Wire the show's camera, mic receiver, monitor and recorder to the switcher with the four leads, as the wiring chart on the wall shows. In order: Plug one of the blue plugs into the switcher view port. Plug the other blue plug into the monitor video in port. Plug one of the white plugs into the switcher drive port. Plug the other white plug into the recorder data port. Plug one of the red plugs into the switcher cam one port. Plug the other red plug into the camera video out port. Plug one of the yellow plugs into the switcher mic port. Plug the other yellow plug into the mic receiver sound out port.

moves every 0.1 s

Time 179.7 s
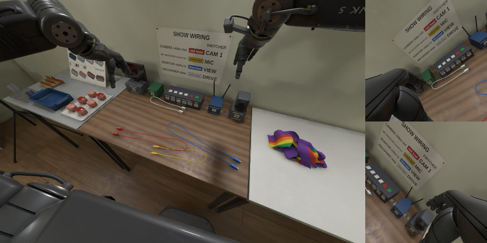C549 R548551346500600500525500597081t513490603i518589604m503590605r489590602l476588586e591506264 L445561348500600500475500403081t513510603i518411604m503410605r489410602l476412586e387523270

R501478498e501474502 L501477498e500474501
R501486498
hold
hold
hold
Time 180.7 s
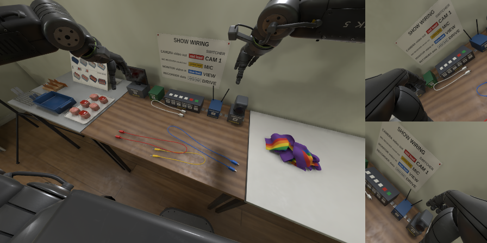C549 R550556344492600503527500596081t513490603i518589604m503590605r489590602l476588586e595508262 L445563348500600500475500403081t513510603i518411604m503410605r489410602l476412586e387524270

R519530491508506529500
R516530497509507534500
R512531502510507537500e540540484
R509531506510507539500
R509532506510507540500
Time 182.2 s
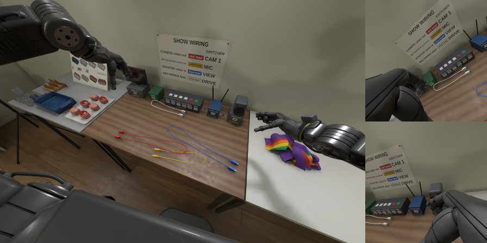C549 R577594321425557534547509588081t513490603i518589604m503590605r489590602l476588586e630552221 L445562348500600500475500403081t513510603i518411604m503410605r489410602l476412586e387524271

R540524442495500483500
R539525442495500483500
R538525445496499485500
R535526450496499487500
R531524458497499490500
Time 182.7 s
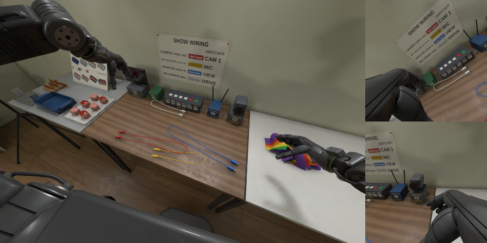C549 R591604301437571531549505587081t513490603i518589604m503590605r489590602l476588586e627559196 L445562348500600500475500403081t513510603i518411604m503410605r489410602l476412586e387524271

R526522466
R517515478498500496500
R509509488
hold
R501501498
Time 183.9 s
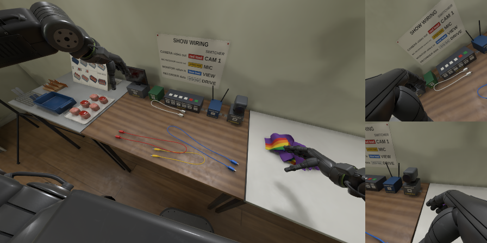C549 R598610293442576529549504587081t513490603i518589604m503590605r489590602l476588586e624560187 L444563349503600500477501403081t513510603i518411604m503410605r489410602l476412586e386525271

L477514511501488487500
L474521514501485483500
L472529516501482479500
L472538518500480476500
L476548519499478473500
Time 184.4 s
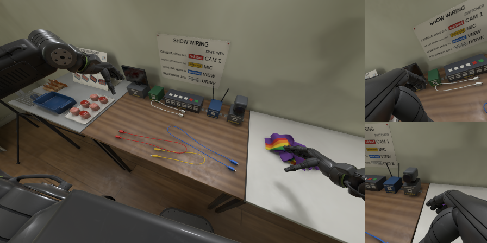C549 R598610293442576529549504587081t513490603i518589604m503590605r489590602l476588586e624560187 L435572355526597504498505400081t513510603i518411604m503410605r489410602l476412586e380543269

L483558520498477471500e500590498
L494568519496477469500e510597499
L509574519495478467500e522601500
L526580518493479467500e535601503
L545583516491481469500e549599505
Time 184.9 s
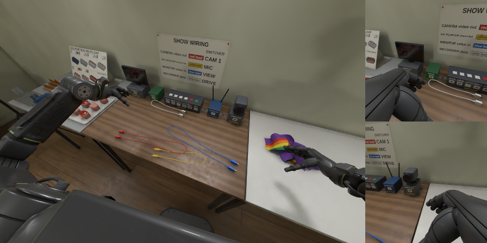C549 R599610293442576529549504587081t513490603i518589604m503590605r489590602l476588586e624560187 L436600364564576513530491405081t513510603i518411604m503410605r489410602l476412586e384580269

L563586514491484474500e563595508
L581587512491488483500e576586512
L598585509492493494500e588575515
L611577505495498506500e596562519
L620562500499502516500e600547520
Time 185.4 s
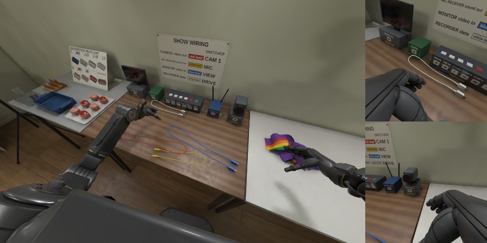C549 R598610293442576529549504587081t513490603i518589604m503590605r489590602l476588586e624560187 L469633368573567513539475411081t513510603i518411604m503410605r489410602l476412586e412613273

L622542496504505522500e599533519
L619520493508507524500e596520518
L611501490511508524500e589510515
L602486488514507522500e581502512
L590476487515506519500e571496509
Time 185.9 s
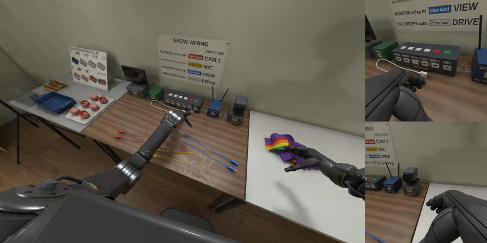C549 R598610293442576529549504587081t513490603i518589604m503590605r489590602l476588586e623560187 L512639366551585516535497406081t513510603i518411604m503410605r489410602l476412586e447622280

L576470487515505516500e560493506
L560469488513504512500e549492504
R498499499 L545473490511503509500e537492502
L529480493508502505500e524494501
hold
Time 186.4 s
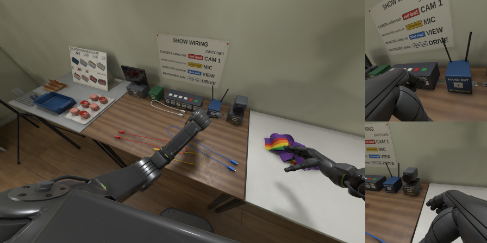C549 R598610293442576529549504587081t513490603i518589604m503590605r489590602l476588586e623560187 L533630363539588528530516406081t513510603i518411604m503410605r489410602l476412586e466619282

L506495497502501501500
hold
L500499499
hold
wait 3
L497498499
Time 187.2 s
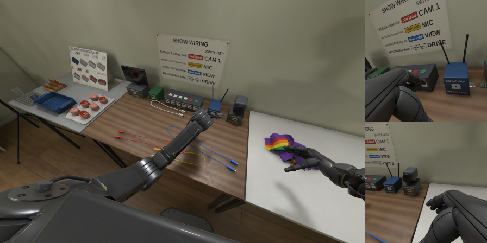C549 R598610293442576529549504587081t513490603i518589604m503590605r489590602l476588586e623560187 L534629362539588528529517406081t513510603i518411604m503410605r489410602l476412586e467619282

hold
hold
hold
hold
B500501498
B498505492
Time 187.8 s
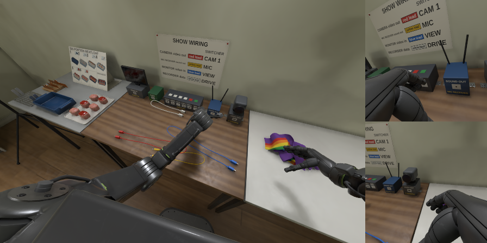C549 R598610293441576529549504587081t513490603i518589604m503590605r489590602l476588586e623560187 L533629362538588528529517406081t513510603i518411604m503410605r489410602l476412586e467619281

B496511482
B493517471
B491524461
B490529452
B489534444
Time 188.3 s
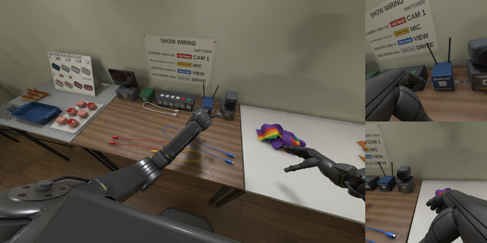C549 R598610293442576529549504587081t513490603i518589604m503590605r489590602l476588586e625560190 L533629362539588528529517406081t513510603i518411604m503410605r489410602l476412586e467619281

B487539437
B486543430
B485546425
B484548421
B484550419
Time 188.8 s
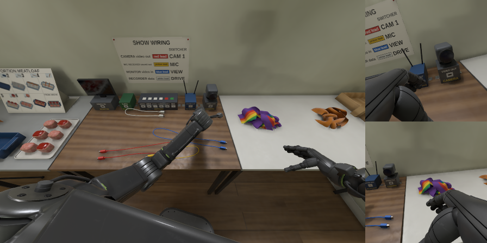C549 R598610293442576529549504587081t513490603i518589604m503590605r489590602l476588586e627560191 L533629362538588528529517406081t513510603i518411604m503410605r489410602l476412586e467619281

B484550418
L499500500 B484550418
B485549420
B485547423
B486544427
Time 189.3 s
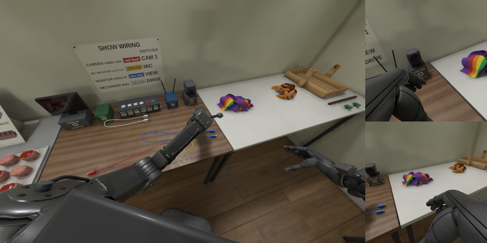C549 R598610293442576529549504587081t513490603i518589604m503590605r489590602l476588586e627560191 L534629362539588528529517406081t513510603i518411604m503410605r489410602l476412586e468619281

B487541433
B488537440
B489531448
B490526457
B492520466
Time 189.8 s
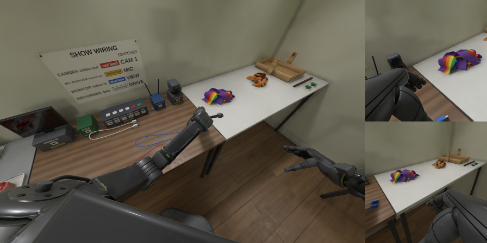C549 R598610293442576529549504587081t513490603i518589604m503590605r489590602l476588586e625560189 L534629362539588528529517406081t513510603i518411604m503410605r489410602l476412586e468619282

B495514476
B497508487
hold
hold
hold
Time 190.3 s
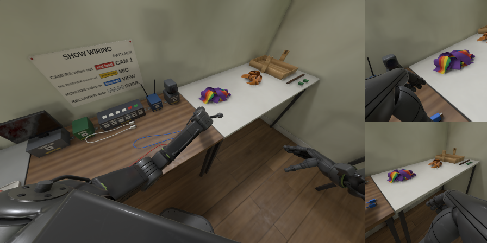C549 R598610293442576529549504587081t513490603i518589604m503590605r489590602l476588586e623560187 L534629362538588528529517406081t513510603i518411604m503410605r489410602l476412586e467619282

hold
hold
hold
Lr500501500
Li501500500r500515501l500505502
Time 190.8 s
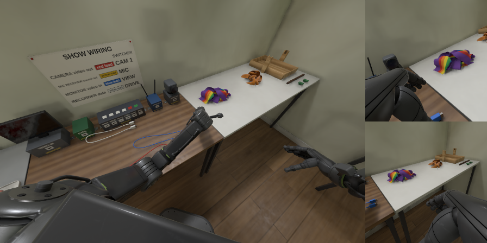C549 R598610293442576529549504587081t513490603i518589604m503590605r489590602l476588586e623560187 L533629362539588528529517406081t513510603i518411604m503410605r489411602l476412586e467619281

Li502500500m501500500r500541492l502528506
Lm502500500r502553467l506550491
Lr502540457l506548467
Lr502516466l502527462
Ll501506474
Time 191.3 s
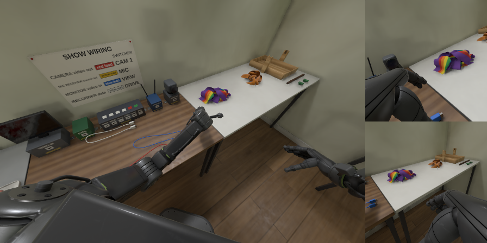C549 R598610293442576529549504587081t513490603i518589604m503590605r489590602l476588586e623560187 L533629362539588528529517406081t513510603i520411604m505410605r491467561l482468557e467619282

Lr501501494l501499490
L499501499t500498501i500505501m500502500r500500495l501500496
L498510497t500493501i500511501m500508500
L497521495t500489501i500514501m500512500
L495531493t500488501i500512500m500512500
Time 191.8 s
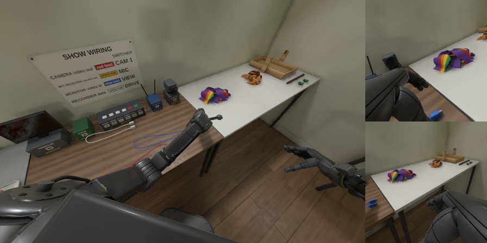C549 R598610293442576529549504587081t513490603i518589604m503590605r489590602l476588586e623560187 L533632361539588528529517406068t513502605i520424606m505420605r492467555l482468550e467619281

L495536492t500488500i500511500m500512500
L495535492t500488500i500511500m500512500
L496531493t500489500i500511500m500512500e491505494
L497522495t500488500i500505500m500512500e492502499
L497512497500499500500t500491500i500505500m500505500e494500501
